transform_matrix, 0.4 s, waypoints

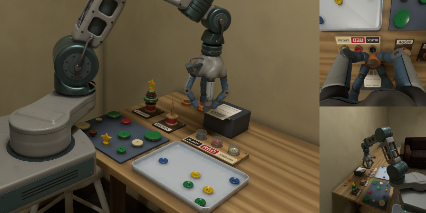R 550 -136 135, 0 0 -100, 69 72 0, 35, tips 0 -26 156, 27 0 157, 0 28 157, -27 0 157. Base. Camera -289 -740 560, 67 63 -40, 71 -70 6
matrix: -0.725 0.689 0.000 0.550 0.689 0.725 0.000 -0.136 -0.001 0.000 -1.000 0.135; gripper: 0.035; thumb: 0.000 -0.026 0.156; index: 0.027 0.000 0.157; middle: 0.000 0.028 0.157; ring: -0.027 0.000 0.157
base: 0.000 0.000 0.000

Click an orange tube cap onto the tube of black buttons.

matrix: -0.726 0.688 -0.001 0.551 0.688 0.726 0.000 -0.137 0.001 -0.001 -1.000 0.075; gripper: 0.020; thumb: 0.000 0.000 0.142; index: -0.013 0.000 0.130; middle: 0.000 -0.014 0.130; ring: 0.013 0.000 0.130
